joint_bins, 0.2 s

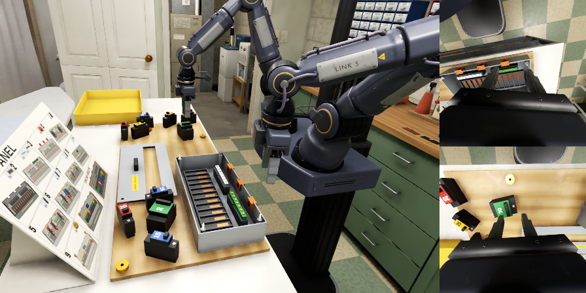R joints -18 25 -26 108 -12 48 -2, 428 -253 135, 0 0 -100, -8 100 0, 38. L joints 94 21 98 124 -45 68 11, 317 299 184, 0 0 -100, 25 97 0, 60. Torso joints 576. Base. Camera 602 810 532, -26 -85 -45, -96 27 6

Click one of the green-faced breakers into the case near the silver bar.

144 133 132 129 127 119 101 138 128 128 128 128 128 128 128 140 128 128 128 128
